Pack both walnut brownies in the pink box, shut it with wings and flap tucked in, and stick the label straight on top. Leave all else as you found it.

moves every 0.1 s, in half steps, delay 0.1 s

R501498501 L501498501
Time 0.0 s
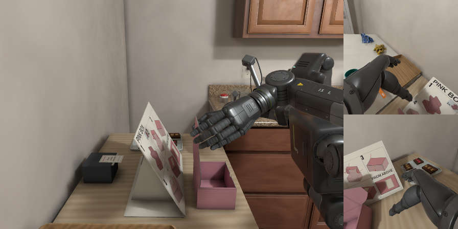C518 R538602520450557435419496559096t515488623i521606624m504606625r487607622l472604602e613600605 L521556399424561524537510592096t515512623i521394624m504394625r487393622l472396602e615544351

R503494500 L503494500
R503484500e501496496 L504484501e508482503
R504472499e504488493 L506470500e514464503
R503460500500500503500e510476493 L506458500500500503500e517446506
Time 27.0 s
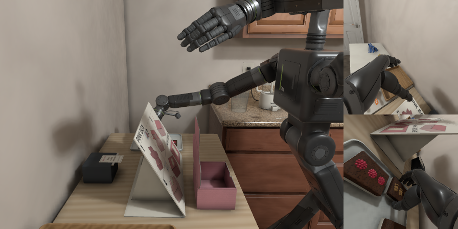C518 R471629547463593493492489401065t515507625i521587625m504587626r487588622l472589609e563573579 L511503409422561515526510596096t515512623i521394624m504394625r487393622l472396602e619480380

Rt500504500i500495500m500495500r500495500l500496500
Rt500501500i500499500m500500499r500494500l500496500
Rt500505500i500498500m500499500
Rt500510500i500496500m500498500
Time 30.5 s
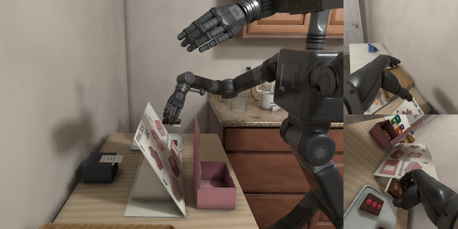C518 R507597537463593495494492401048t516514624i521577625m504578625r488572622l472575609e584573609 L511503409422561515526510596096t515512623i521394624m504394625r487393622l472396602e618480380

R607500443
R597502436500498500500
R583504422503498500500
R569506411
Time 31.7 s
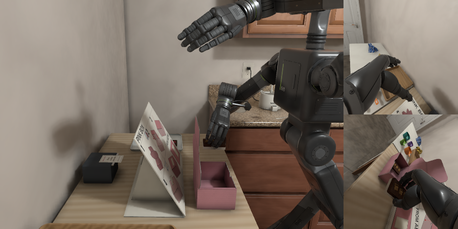C518 R545603486464593498497497400048t515515624i521577625m504578625r488572622l472575609e576589580 L512503409422561515526510596096t515512623i521394624m504394625r487393622l472396602e618480380

R477510401503496500500
R466510412
R466506432
R472504455
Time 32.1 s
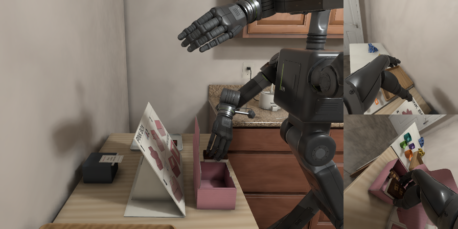C518 R541606463464593500499500400048t515515625i521577625m504578625r488572622l472575609e569588557 L511503409422561515526510596096t515512623i521394624m504394625r487393622l472396602e618480380

R483502475
hold
hold
R501496504501500501500
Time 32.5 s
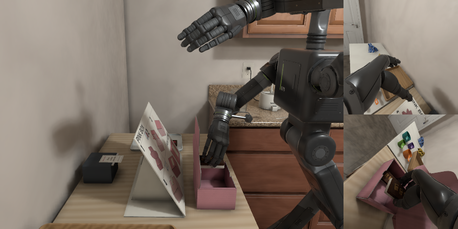C518 R538607458464593500499500400048t515515625i521577625m504578625r488572622l472575609e569587554 L511503409422561515526510596096t515512623i521394624m504394625r487393622l472396602e618480380

hold
hold
R501508501
R501518501
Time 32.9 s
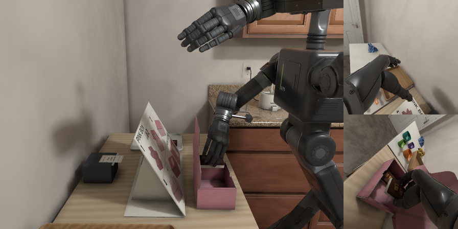C518 R538606459464593501499501400048t515515625i521577625m504578625r488572622l472575609e569587554 L512503409422561515526510596096t515512623i521394624m504394625r487393622l472396602e618480380

R500534503
R500544503
R500554503
R503558503
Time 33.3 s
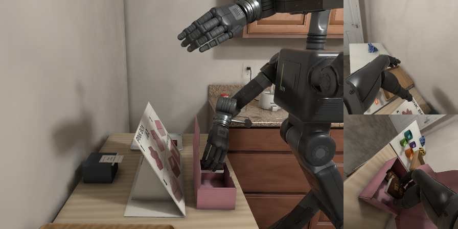C518 R538614459464593501499501400048t515515625i521577625m504578625r488572622l472575609e571590555 L512503409422561515526510596096t515512623i521394624m504394625r487393622l472396602e618480380

R501554501
R501552501497498500500
R500540500496500501500
R501532501494500500500
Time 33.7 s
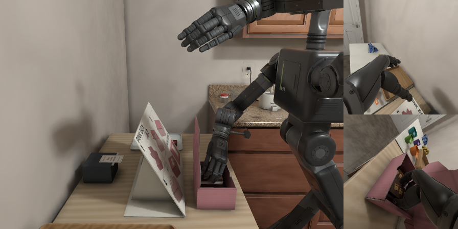C518 R537624458464593500499500400048t515515625i521577625m504578625r488572622l472575609e574592556 L512503409422561515526510596096t515512623i521394624m504394625r487393622l472396602e618480380

R501520501494500500500
R501514501
hold
Rt501505500i500498500m500498500
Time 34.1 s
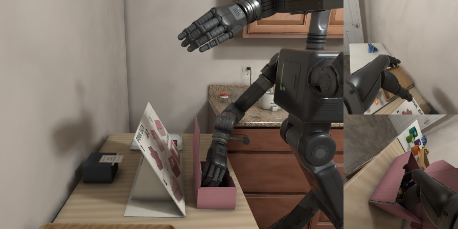C518 R538629458464593498499497400048t515515625i521577625m504578625r488572622l472575609e577595557 L512503409422561515526510596096t515512623i521394624m504394625r487393622l472396602e618480380

Rt500502500i500499500m500499500
Rt500499500i500501500m500501500r500501500l500501500
Rt500499500i500501500m500502500r500502500l500502500
Rt500498500i500502500m500502500r500503500l500503500
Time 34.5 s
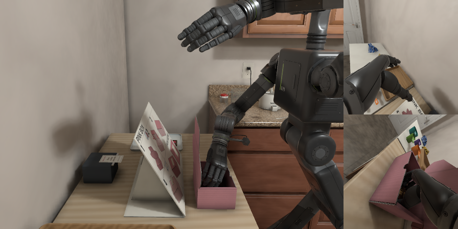C518 R538629458464593497499497400050t515513625i521578625m504579625r488573622l472575609e577595557 L512503409422561515526510596096t515512623i521394624m504394625r487393622l472396602e618480380

Rt500498500i500503500m500503500r500503500l500503500
Rt500496500i500504500m500504500r500504500l500504500
Rt500496500i500504500
Rt500496499i500502500
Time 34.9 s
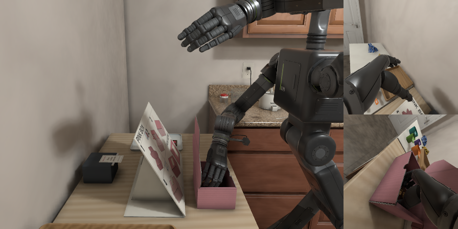C518 R538629458464593497499497400054t515511625i521581625m504581625r488576622l472579609e577595557 L512503409422561515526510596096t515512623i521394624m504394625r487393622l472396602e618480380

hold
hold
R500494503
R500486503
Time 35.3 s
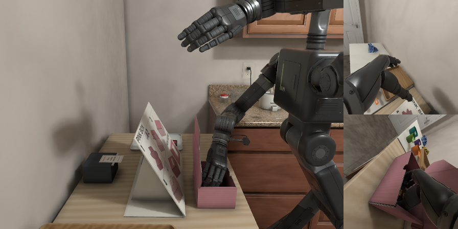C518 R538629458464593498499497400060t515508624i521582625m504583625r488578622l472580609e577595557 L512503409422561515526510596096t515512623i521394624m504394625r487393622l472396602e618480380

R500472500
R500458500t499501500
R501440499r500501500l500501500
R503428500499500501500t500502500r500506500l500505500
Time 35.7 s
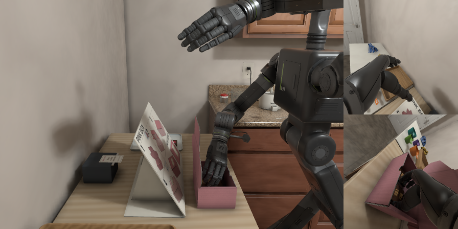C518 R537625458464593497499497400060t515508624i521582625m504583625r488578622l472580609e575593556 L512503409422561515526510596096t515512623i521394624m504394625r487393622l472396602e618480380

R508418500494504503500t501502500r500505500
R513414501492508503500t501504500i500499500m500498500r500502500l500502500
R518414504486512506500t501505500i500498500m500499500
R524420504482516507500t500502500i500499500m500499500
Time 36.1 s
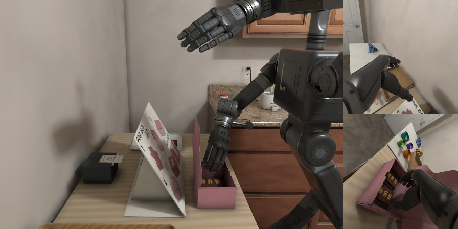C518 R539610457462592495497494400057t515510624i521582625m504583625r487583622l472585609e572590556 L511503409422561515526510596096t515512623i521394624m504394625r487393622l472396602e618480380

R528430506477518509500m500499500
R527442507480518509500
R520458506484514507500
R514472503490508504500
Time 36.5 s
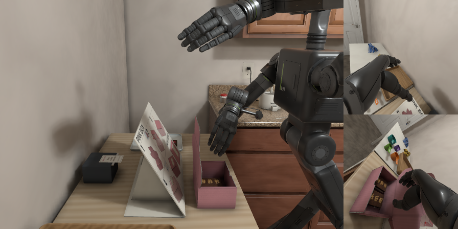C518 R543596458456589488487480403054t515512624i521581625m504581625r488582622l472584609e574593556 L512503409422561515526510596096t515512623i521394624m504394625r487393622l472396602e618480380

R507486501496504501500
R503494503
hold
hold
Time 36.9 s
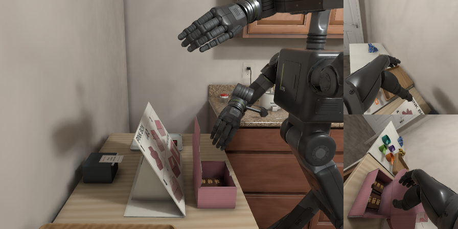C518 R545592458454588486483475405054t515512624i521581625m504581625r488582622l472584609e576594555 L512503409422561515526510596096t515512623i521394624m504394625r487393622l472396602e618480380

hold
hold
R500500503
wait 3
B498502500
B491510500
B482521500
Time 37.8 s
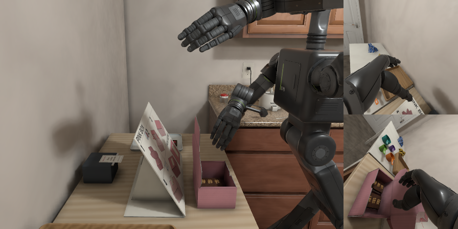C518 R545592458454588485483475405054t515512624i521581625m504581625r488582622l472584609e577594554 L512503409422561515526510596096t515512623i521394624m504394625r487393622l472396602e620480378

B473531500
B466538500
R507498490 B462543500
B460546500
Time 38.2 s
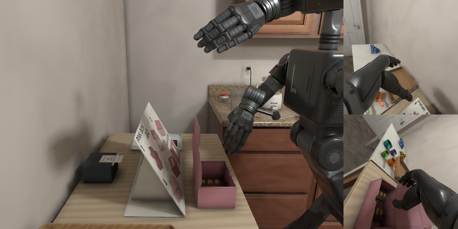C518 R555592446455588485483475405054t515512624i521581625m504581625r488582622l472584609e587594543 L522503397422561515526510596096t515512623i521394624m504394625r487393622l472396602e630480367

R496500504 B461545500
B464541500
B469535500
B476527500
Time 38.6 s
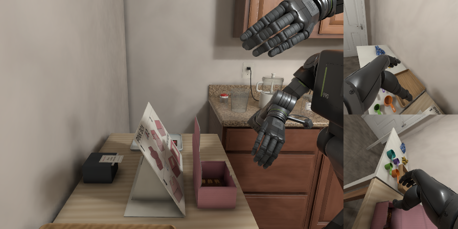C518 R573592426454588486483476404054t515512624i521581625m504581625r488582622l472584609e603594524 L540503376422561515526510596096t515512623i521394624m504394625r487393622l472396602e646480348

B485517500
hold
hold
hold
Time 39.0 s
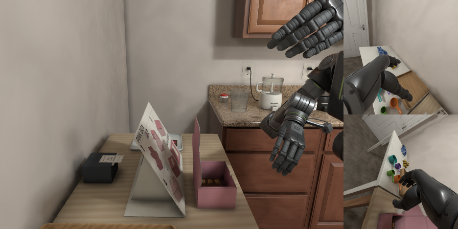C518 R580592417454588486483476404054t515512624i521581625m504581625r488582622l472584609e611594516 L548503368422560515526510596096t515512623i521394624m504394625r487393622l472396602e652479341

hold
hold
hold
hold
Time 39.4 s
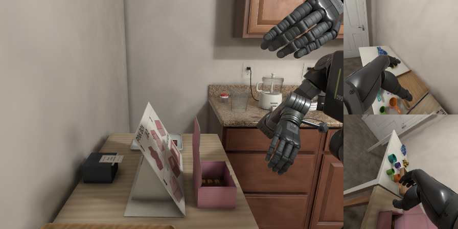C518 R579592419454588486483475405054t515512624i521581625m504581625r488582622l472584609e610594516 L545503370422561515526510596096t515512623i521394624m504394625r487393622l472396602e653480340

hold
hold
hold
hold
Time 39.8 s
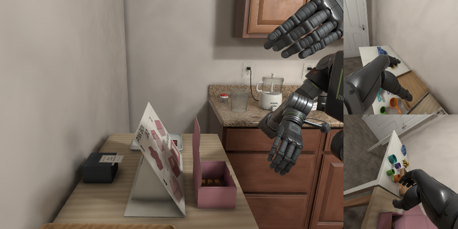C518 R579592418454588486483476405054t515512624i521581625m504581625r488582622l472584609e610594516 L546503369422561515526510596096t515512623i521394624m504394625r487393622l472396602e653480340

R493492507496502501500 L501500490504504501500t500497501i500503501m500503500r500503500l500502501
R482484516492506503500 L501502479508508503500t500492501i500508501m500509500r500509500l500506503
R466470531484512507500 L501508465511516506500t500488501i500511501m500512500r500512500l500508504
R453460541479516510500 L500516455513522507500t500488500i500512500m500512500r500512500
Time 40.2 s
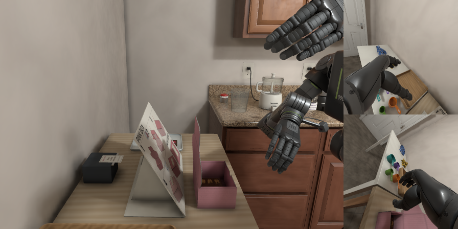C518 R577591420453587484482473406054t515512624i521581625m504581625r488582622l472584609e610594517 L546504367422560518528508596095t515508624i521399625m504398625r488397622l472399604e654483338

R439450553475518511500 L498530445507526507500t500495501i500502500m500501500r500505500l501505502
R432446557470520513500 L497542443500528508500t500479500i500510501m500506500r500504500l501505502
R427444560469522514500 L493556448493528507500t500499500i500499500m500501500l500504502
R427442560469524514500 L489568455487526507500t501485499i500508500m500505500
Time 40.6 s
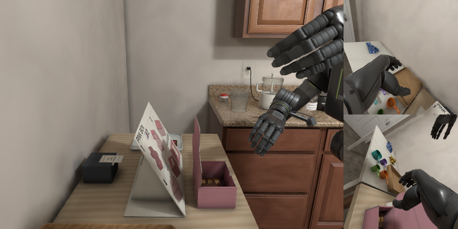C518 R566582428445580476474456414054t515512624i521581625m504581625r488582622l472584609e613595525 L546509357424555534543505590071t515494625i521409626m504407625r488408622l473406607e659504326

R427442560469524514500 L483578463483526506500t500508499i500499499m500501500
R427444560469522514500 L479588473480526506500
R427444560469522514500 L473594485477524506500e489636506
R427444560469522514500 L469598494472524506500e496590510
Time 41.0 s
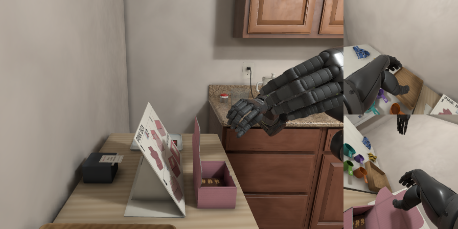C518 R549569441433567469466435432054t515512624i521581625m504581625r488582622l472584609e617597531 L542527349429556543561517578068t515494624i521412625m504411625r488410622l472409608e657541322

R430442560469524514500 L465600507470524504500t500501500e503544506
R431446558469524514500e503506489 L462602519469526503500
R431448553469524514500e496500490 L459600533469526503500
R429454546469522514500e491498486 L459594541467526504500
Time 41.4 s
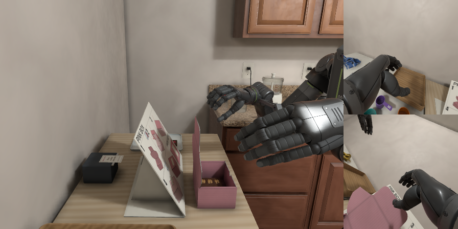C518 R537559450423555468464421451054t515512624i521581625m504581625r488582622l472584609e618598530 L536545350435562543571531563070t515496624i521411625m504411625r488410622l472409609e657546322

R428468533469522514500e503510452 L456594552467526504500
R432484517469522514500e517522415 L455588562466526506500
R439504502472522514500e529528388 L455580571466528506500
R448514493475520511500e531522384 L459576578465528507500
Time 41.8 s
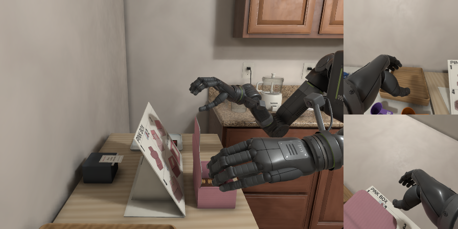C518 R522552457414541469466410474054t515512624i521581625m504581625r488582622l472584609e618599522 L528564360440570539579545541070t515496624i521411625m504411625r488410622l472409609e649555326

R462514490480514509500e525512404 L462568584465528507500
R476510493487510507500e518504431 L464564591465528510500
R490504499e510500462 L465556598463530511500
R499500501 L468552603465530513500
